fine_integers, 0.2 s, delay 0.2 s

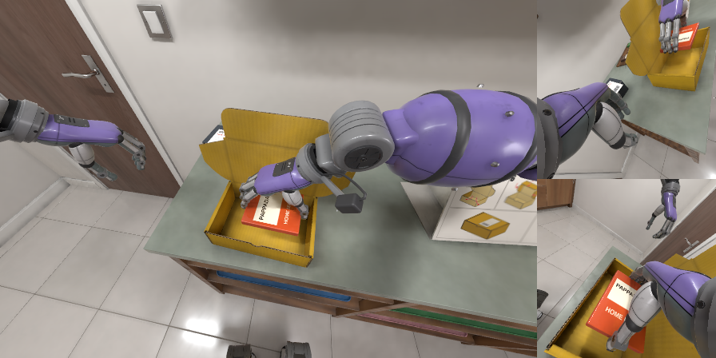R 360 -12 977, 0 -1 -100, 23 97 -1, 96, tips 15 -17 120, 21 112 120, 4 112 122, -12 112 118. L 434 320 1023, 0 0 -100, -64 76 0, 39, tips 15 -20 124, 21 -74 125, 4 -74 125, -13 -75 122. Base. Head 0 50. Camera 161 0 1316, 64 0 -77, 0 -100 0
35993,-1152,97679,-3633,-31185,141,9600,1540,-1693,11997,2124,11209,12013,412,11181,12210,-1207,11191,11847,43398,32022,102289,-10780,29499,18,3947,1466,-1977,12430,2149,-7438,12525,391,-7411,12525,-1274,-7465,12166,0,0,0,0,8736

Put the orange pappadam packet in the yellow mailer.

37020,813,96860,-3668,-31234,53,9600,1241,207,12397,2024,9709,12513,513,10281,12410,-1242,10740,12050,43428,32017,102273,-10779,29499,-10,3952,1489,-2027,12443,2146,-7442,12523,395,-7340,12537,-1271,-7479,12167,-18,0,-1,-2,8735
